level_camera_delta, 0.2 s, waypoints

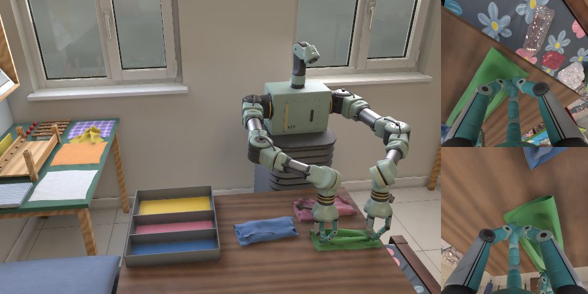R 357 933 1042, 2 99 -15, 81 7 58, 0, tips 0 -5 147, 2 8 144, -6 2 145. L 552 934 1061, 1 99 -15, 94 -7 -35, 2, tips 0 5 148, 2 -12 146, -8 -7 148. Base. Camera 973, -1 47 88, 100 2 0

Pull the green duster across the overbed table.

R500500500501500500529t500526482i477480477m526486479 L500500500500500500503t500485491i489517490m517512488 B500501500
